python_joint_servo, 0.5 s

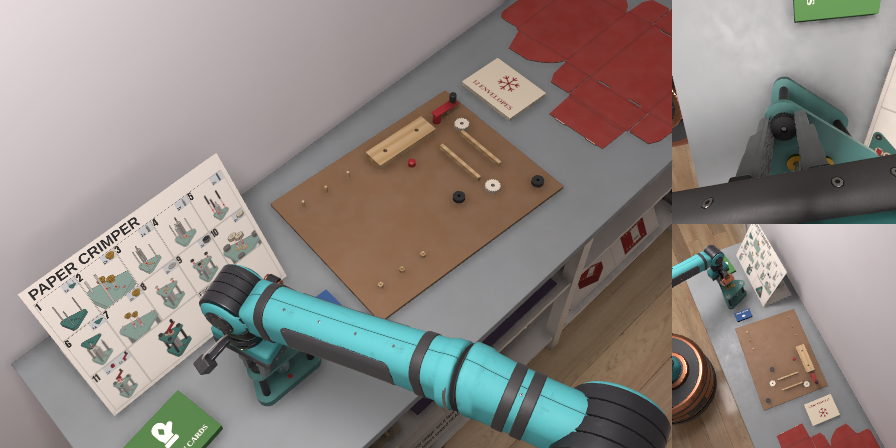R joints -42 -2 105 0 77 93, 484 378 136, 0 0 -100, 78 63 0, 23. Camera -152 376 1403, 55 -14 -82, -34 -94 -7
arm.servo_j([-0.729, -0.042, 1.831, 0.003, 1.351, 1.617])
arm.gripper.move(0.023)

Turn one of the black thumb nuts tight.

arm.servo_j([-0.729, -0.041, 1.830, 0.004, 1.352, 1.744])
arm.gripper.move(0.000)
